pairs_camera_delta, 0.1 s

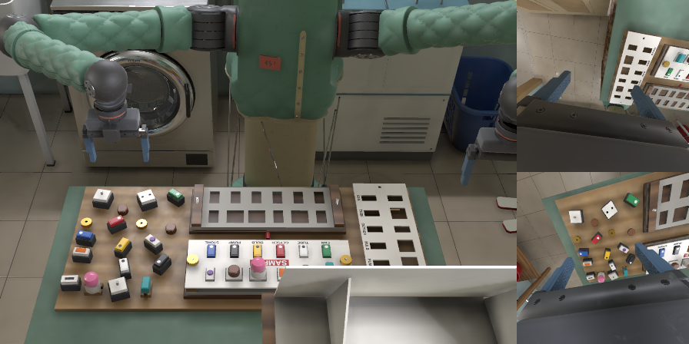R -318 -38 1498, -1 73 68, 100 -1 3, 110. L 486 17 1342, -2 73 68, -100 -5 3, 110. Base. Camera 1232, 2 -73 -68

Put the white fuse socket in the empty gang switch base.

R: position x=-2 y=+3 z=-3 rotation rx=+0.0 ry=+1.1 rz=+1.0 grip=-40 | L: position x=-2 y=-2 z=+3 rotation rx=+0.0 ry=-0.1 rz=+0.1 grip=-20 | base forward=+0 left=+0 turn_left=+0.0
